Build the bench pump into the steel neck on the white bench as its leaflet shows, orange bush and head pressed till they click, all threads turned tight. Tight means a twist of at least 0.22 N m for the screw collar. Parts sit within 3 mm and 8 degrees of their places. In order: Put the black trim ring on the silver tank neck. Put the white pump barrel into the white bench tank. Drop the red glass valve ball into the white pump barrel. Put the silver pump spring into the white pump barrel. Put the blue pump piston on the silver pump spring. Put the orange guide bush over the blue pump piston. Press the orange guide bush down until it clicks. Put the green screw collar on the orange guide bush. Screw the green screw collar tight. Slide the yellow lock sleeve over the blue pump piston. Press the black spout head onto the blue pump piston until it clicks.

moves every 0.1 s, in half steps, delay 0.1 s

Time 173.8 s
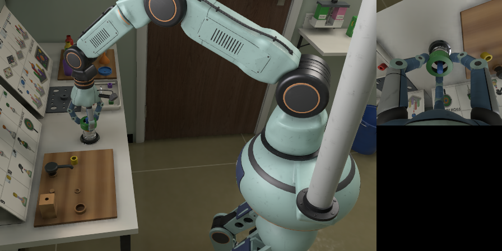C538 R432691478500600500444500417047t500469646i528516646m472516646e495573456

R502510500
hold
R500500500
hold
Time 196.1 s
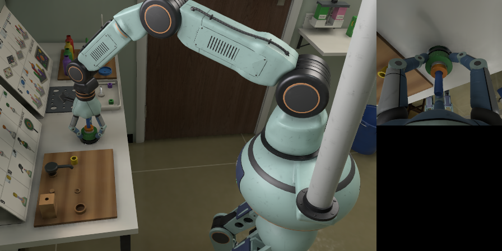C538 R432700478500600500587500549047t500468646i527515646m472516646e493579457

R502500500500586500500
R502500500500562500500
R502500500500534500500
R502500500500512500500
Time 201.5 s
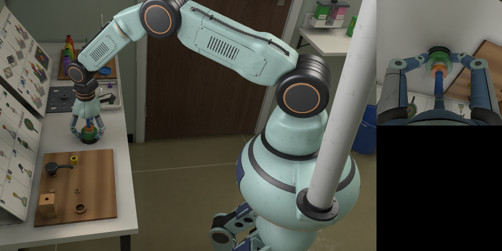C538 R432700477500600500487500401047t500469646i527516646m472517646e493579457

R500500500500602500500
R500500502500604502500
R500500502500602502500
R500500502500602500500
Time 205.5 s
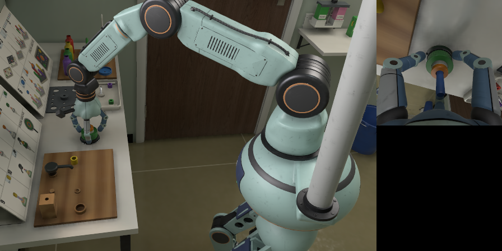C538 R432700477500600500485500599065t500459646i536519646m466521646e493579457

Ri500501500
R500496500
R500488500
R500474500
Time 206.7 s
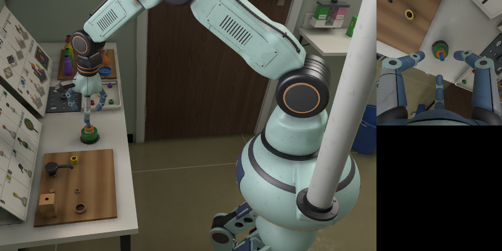C538 R433674472483599496469498595066t500459646i536520646m465521646e503554453

R505502470497474526500
R505506472497474526500
R507506476499476524500
R507504478499478522500
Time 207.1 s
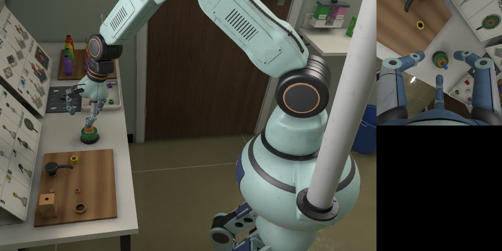C538 R433675467468594491455493589066t500459646i536520646m465521646e507549453

R507506478497480522500
R505506478497480520500
R505506478497480520500
R505506476497478522500
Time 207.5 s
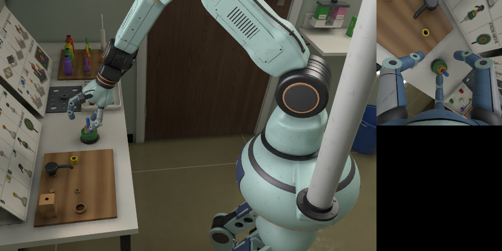C538 R434676462456588484444487582066t500459646i536520646m465521646e508548454

R505508474497476524500
R505508474497474526500
R505510472497474526500
R503512472499474526500
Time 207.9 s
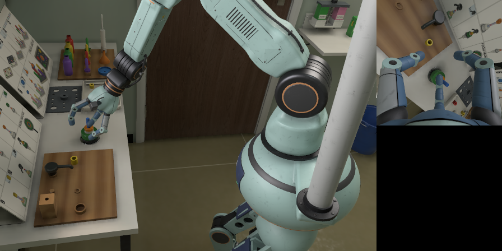C538 R435677456444579473434477571066t500459646i536520646m465521646e507550456

R505524472499474528500
R505536476497476526500
R503554482497480520500
R500564488498488512500
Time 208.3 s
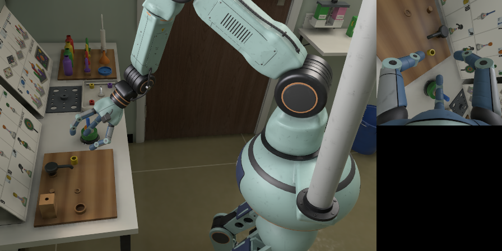C538 R436684450436567462428465559066t500459646i536520646m465521646e503560461

R502556492500494506500
R502534496
R500516500
hold
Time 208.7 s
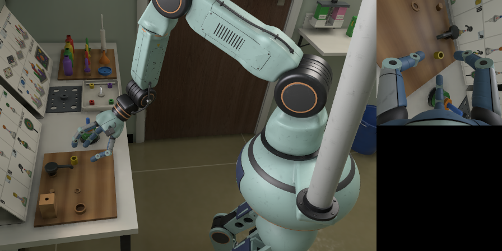C538 R436693450436566461427463558066t500459646i536520646m465521646e499568463

R500500500
hold
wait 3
R494502498t500511500i490494500m510494500
R486506494
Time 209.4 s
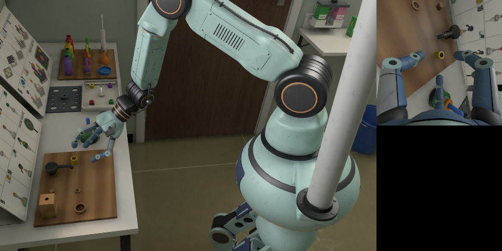C538 R435693449436566461427463558062t500462646i534519646m466520646e499569462

R476512487t500511500i490494500m510494500
R467518483500498502500t500501500i499499500m501499500
R469520485t500501500i499500500m501499500
R474516487i499500500
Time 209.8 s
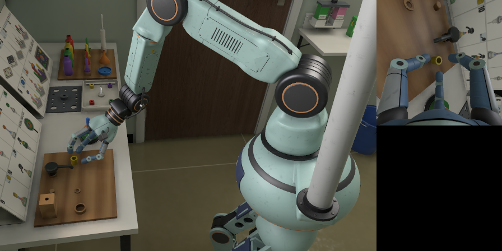C538 R429697446436565460427462557044t500470646i526515647m474515646e496573460

R482514491i498499500m502499500
R488512494t500501500m501499500
hold
Ri499499500m501499500
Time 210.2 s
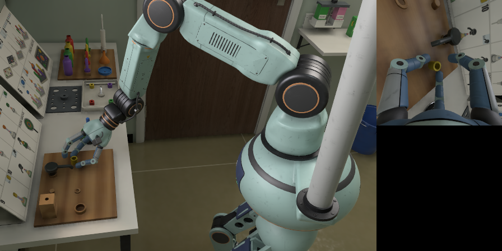C538 R427699444435565460427462557041t500471646i525514646m475514646e495576459

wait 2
Rt500503500i498499500m502499500
Rt500501500m501500500
Ri499500500
Rt500502499i497499499m502499499
Rt500501500i499500500m500499500
Rt500511500i490494500m509494500
Rt500510501m509495501
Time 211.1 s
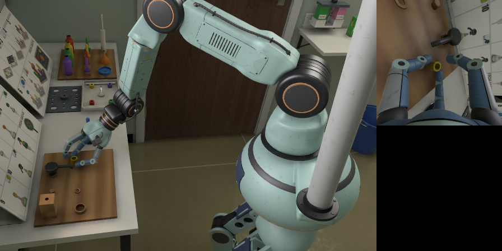C538 R427699445435565460427462557032t500476646i520512646m479512646e495576459

Ri494496500m507496500
Rt500501499i498499498m502498498
R500502500i500500499
hold
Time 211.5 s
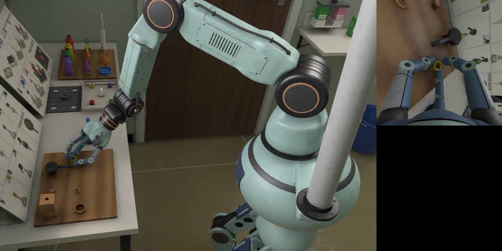C538 R427699445435565460427462557020t500480647i514508645m483510646e495576459

Rt500503499i499499500m502497499
hold
hold
hold
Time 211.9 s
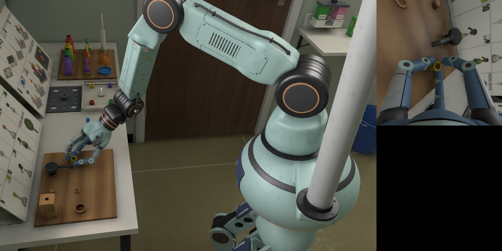C538 R427699445435565460427462557019t500481646i513507645m483510646e495576459

hold
hold
R500496500
R500488500
R500476502
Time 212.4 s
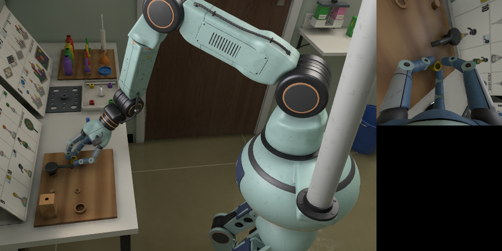C538 R427698445435565460427462557019t500481646i513507645m483510646e495575459

R504456506
R507438516500502500500
R515432537500506500500
R522438557500508500500
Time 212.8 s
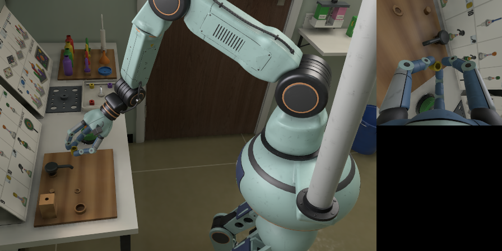C538 R428686449434565462428462558019t500481646i513507645m483510646e500564460

R529454573500510500500
R535468585500512500500
R537476589500514500500
R535482587500512500500
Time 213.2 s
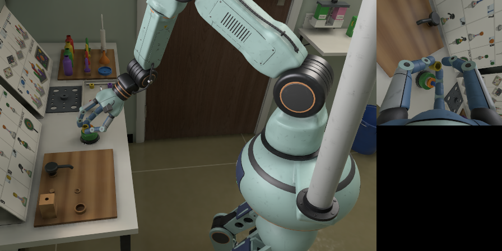C538 R436677469431565468434462565019t500481646i513507645m483510646e508557467

R529486577500510500500
R522488561500510500500
R515492541
R509496522500504500500
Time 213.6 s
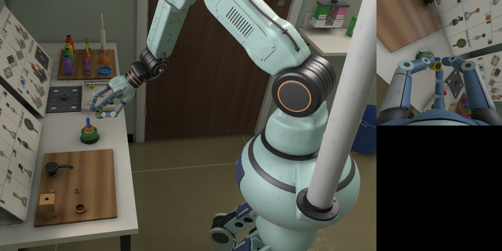C538 R440675480429565472438462569019t500481646i513507645m483510646e513556474

hold
R500500502
R500500500
hold
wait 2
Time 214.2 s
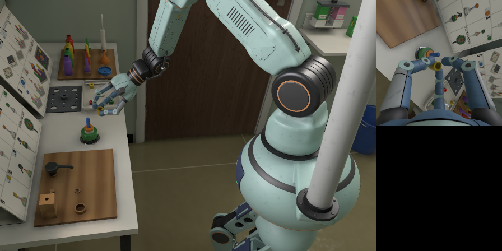C538 R441675481429565473439462569019t500481646i513507645m483510646e513555474

hold
R490500496
R480500493
R464500489500500498500
R455502484
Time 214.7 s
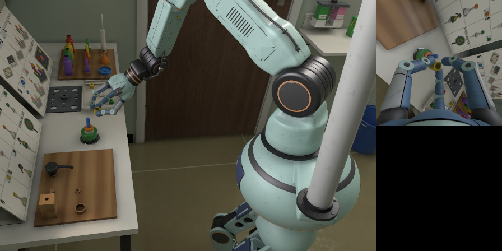C538 R437675480429565472438463569019t500481646i513507645m483510646e511556472

R462508487
R478514491
R492518498
R498520500
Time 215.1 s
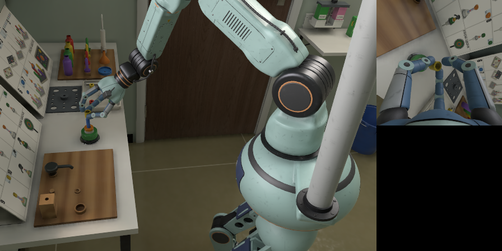C538 R431678478430565472438463569019t500481646i513507645m483510646e508560471

R500522500
R500528500
R500532500
R500532500
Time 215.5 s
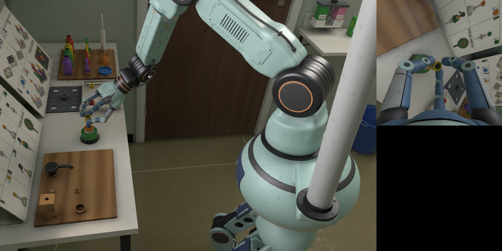C538 R431684478429565472438463569019t500481646i513507645m483510646e506564472

R500526500
R500518500
hold
R500504500
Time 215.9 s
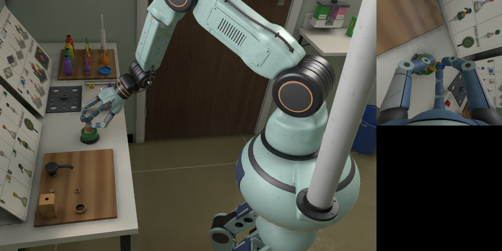C538 R431688478429565472438463569019t500481646i513507645m483510646e505568473

R500500500
hold
Rt500502499m501498499
Rt500501500m500499500
Rt500499500i501501500m499501500
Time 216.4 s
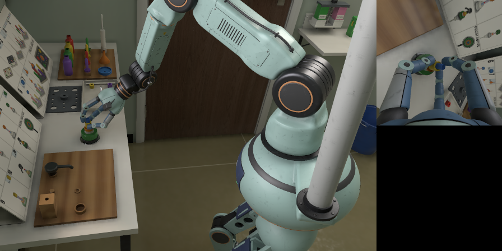C538 R431688478429565473438463569019t500481646i513507645m483510646e505568473

Rt500496500i503502500m497502500
Rt500495500i505503500m496502500
Rt500488500i513507501m490505500
Ri512507501m492504500
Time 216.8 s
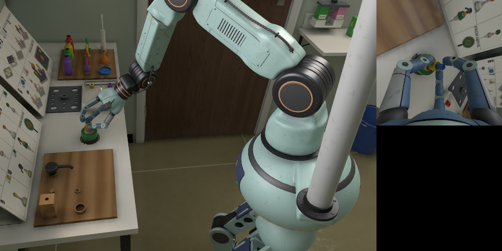C538 R431688478429565473438463569032t500474647i518510646m478513646e505568473

Rt500494500
Rt500498500
hold
Ri501501500
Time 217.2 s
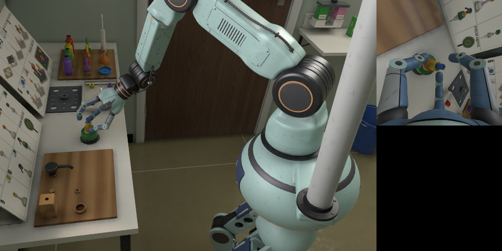C538 R431688478429565473438463569047t500468647i527516646m473516646e505568473

hold
R500498500
R500488500
R500478500
R500460496500500498500
R496446490502500494500
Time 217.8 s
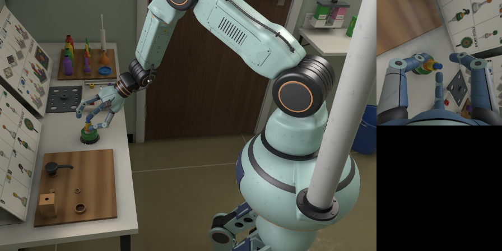C538 R431684478430566473438463569048t500468647i528516646m473516646e507563472

R487448470504502486500
R480462449507504474500
R476480439509504468500
R474492437509506468500
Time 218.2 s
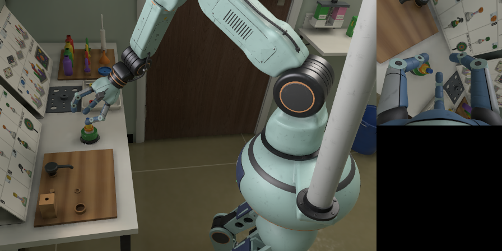C538 R428675470439576476435469569048t500468647i528516646m473516646e507553461

R476500443509506472500
R476500449509504474500
R480500453507504476500
R482500455507504478500
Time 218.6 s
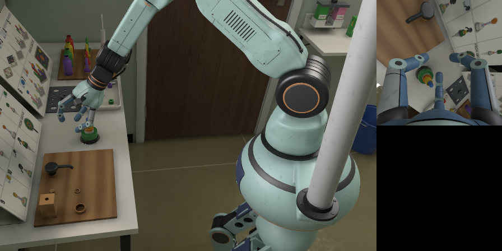C538 R424675458455588484431478569048t500468647i528516646m473516646e504552450

R482502453507504478500
R480502451507504476500
R478504443509506470500
R476504439509506468500
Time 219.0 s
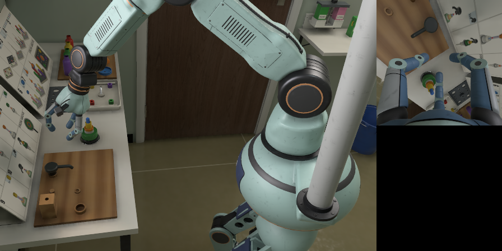C538 R420675447471595489430487570048t500468647i528516646m472516646e499556442

R474506439509506468500
R474512441509506470500
R480528451509504474500
R485540463507504482500
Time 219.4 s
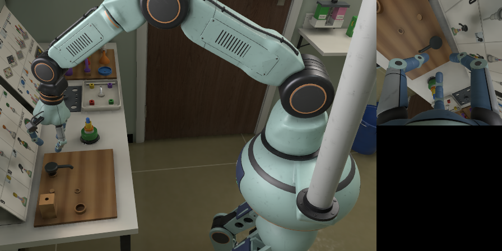C538 R416678434493600497431497572048t500468647i528516646m473516646e492569433

R493538482502502490500
R496526494
R500514500500500500500
hold
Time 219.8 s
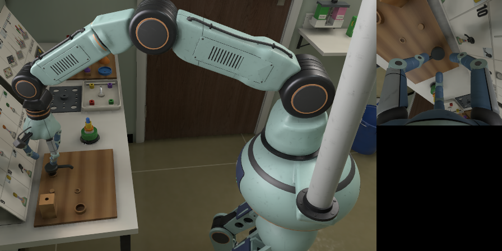C538 R415685431500600500432501573048t500468647i528516646m473516646e489577431

hold
hold
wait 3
R500510498
R502522498
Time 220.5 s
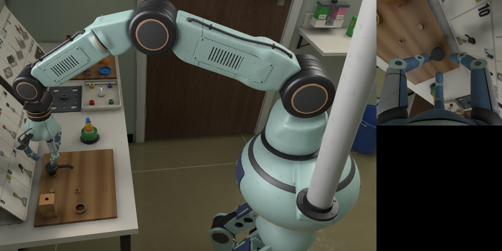C538 R415685431500600500432500573048t500468647i528516646m473516646e489577431

R504536498
R504544498
R502538498
R502526498
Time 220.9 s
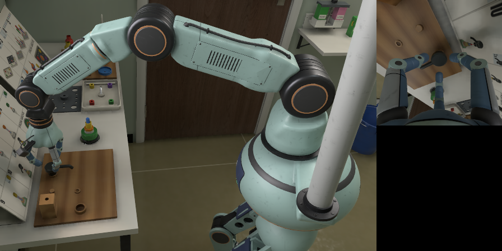C538 R415694430500600500432501573048t500468647i528516646m473516646e487582431

hold
R500504500
hold
hold
Rt500506500i495497500m505497500
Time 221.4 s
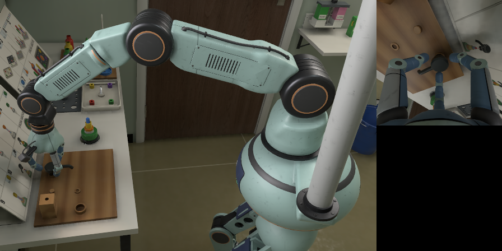C538 R415695430500600500432500573048t500468647i528516646m473516646e487583431

Rt500512500i490494500m510494500
Rt500512500i490494500m510494500
Rt500512500i490494500m510494500
Rt500506497i492495496m508495496
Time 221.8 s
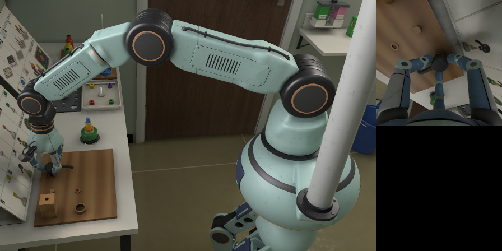C538 R415695430500600500432500573033t500477648i522513648m478513648e487583430

Rt500517490i477486485m523487485
Rt500528482i465479473m535480473
Rt500531481i463479471m537479471
R500498500t500530482i464480472m536480472
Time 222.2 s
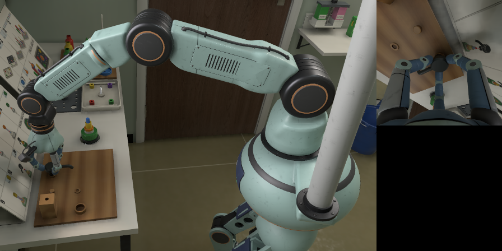C538 R415695430500600500432500573030t500478646i521512646m479512646e487583431

R500490500
R500478500
R502456502t500528483
R504438508
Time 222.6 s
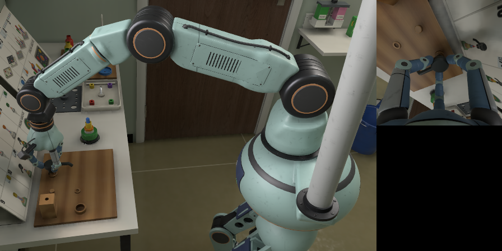C538 R416690430500600500432500573030t500478646i521512646m479512646e488579431

R511428528
R520432551
R527450573
R533474587
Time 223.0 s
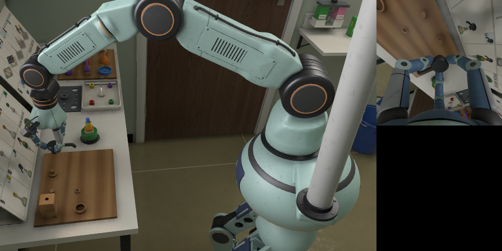C538 R419677440500600500432500573030t500478646i521512646m479512646e493567436

R535488595
R535494593
R535494593
R533494593
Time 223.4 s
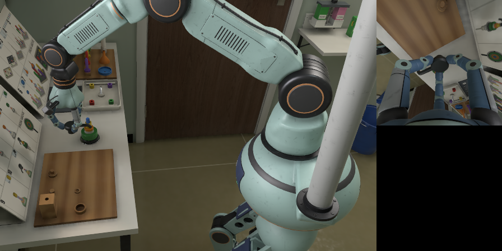C538 R427675461500600499432500573030t500478646i521512646m479512646e497562446

R531496581
R526496565
R518496547
R511498530
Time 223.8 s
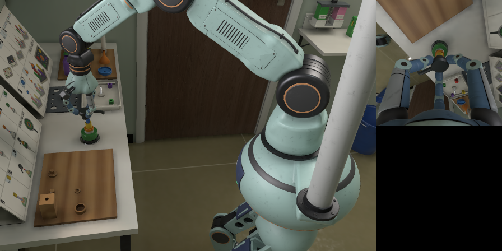C538 R432674476500600499432500573030t500478646i521512646m479512646e500561454

hold
hold
R500500500
hold
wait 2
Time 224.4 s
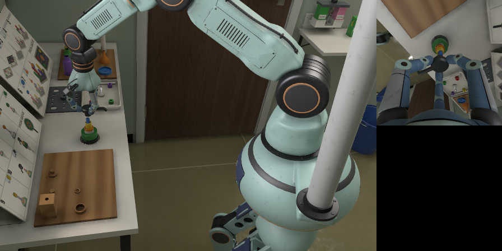C538 R433674477500600500432500573030t500478646i521512646m479512646e500561455

Rt500528484i464480472m537480472
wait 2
R498508498500498500500
R494516498
R494520498500498500500
R498520500
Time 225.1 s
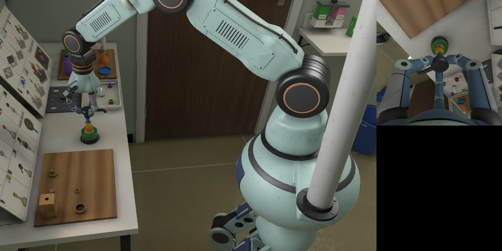C538 R432677477500600499431500572030t500478646i521512646m479512646e499563455

R500518500
R502516500
R502518500
R502522500
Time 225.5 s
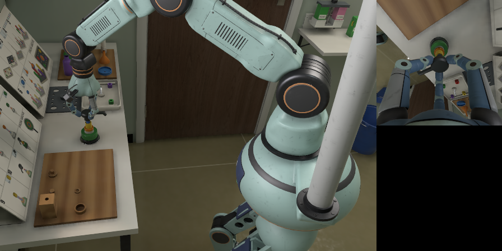C538 R432679477500600500431500572030t500478646i520512646m479512646e498564455

R500524500
R502526498
R502530498t500528483i465479474m536479473
R502532498
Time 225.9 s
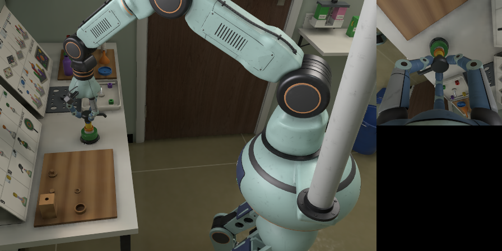C538 R432680477499600500431499572030t500479645i520512645m479512646e498565455

R502532500
hold
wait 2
R500516498t500515493i480488490m520489490
R502508498t500501500i499500500m501500500
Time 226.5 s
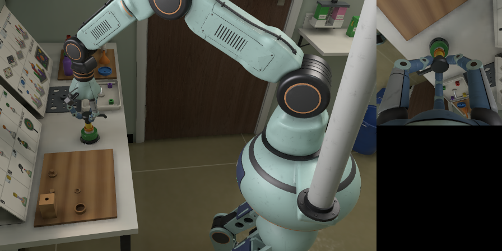C538 R432681477499600500431499572030t500478645i520512645m479511645e498566455

R500504498t500498500i501501500m499501500
R500502500t500496500i503502500m497502500
R500500500t500489500i509504500m492505500
R500496500t500486501i512506501m489507500
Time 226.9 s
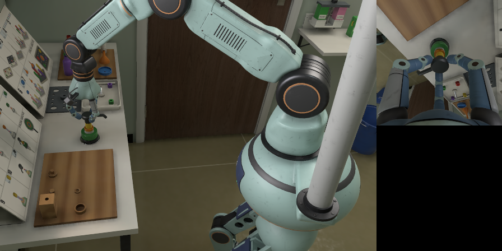C538 R432681477500600500431500572038t500474645i523514646m476513646e498566455

R500488500t500490501i509504501m492505500
R500478500i504502501
R504462500500498502500
R508448500498498506500m500500501
